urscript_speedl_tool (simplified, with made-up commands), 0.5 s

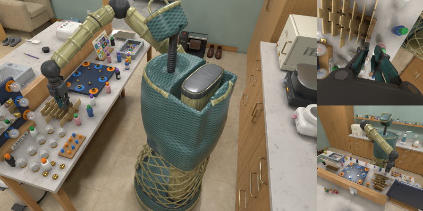R -505 864 881, 0 100 0, 97 0 -26, 16. Base. Camera 1015, 2 70 71, 100 -2 0

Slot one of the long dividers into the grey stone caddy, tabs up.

speedl(in_tool([0.029, -0.029, 0.056, 0.00, 0.00, 0.03]), a=5)
rq_move(218)
set_base([0.000, 0.000, 0.000])
